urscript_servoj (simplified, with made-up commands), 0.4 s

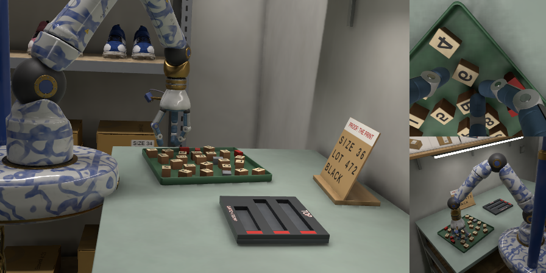R joints -24 30 23 109 -16 44 31, 378 296 55, 0 0 -100, 91 42 0, 26, tips 0 -42 147, 9 5 147, -9 5 147. Torso joints 536. Base. Camera 259 -1115 372, 14 97 -21, 99 -14 5
servoj([-0.4270, 0.5211, 0.4016, 1.9096, -0.2841, 0.7721, 0.5492])
rq_move(209)
set_thumb([0.000, -0.042, 0.147])
set_index([0.009, 0.005, 0.147])
set_middle([-0.009, 0.005, 0.147])
set_torso([0.536])
set_base([0.000, 0.000, 0.0000])

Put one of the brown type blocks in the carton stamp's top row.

servoj([-0.4329, 0.5358, 0.3948, 1.9116, -0.2916, 0.7561, 0.5550])
rq_move(211)
set_thumb([0.000, -0.043, 0.147])
set_index([0.007, 0.004, 0.147])
set_middle([-0.007, 0.004, 0.147])
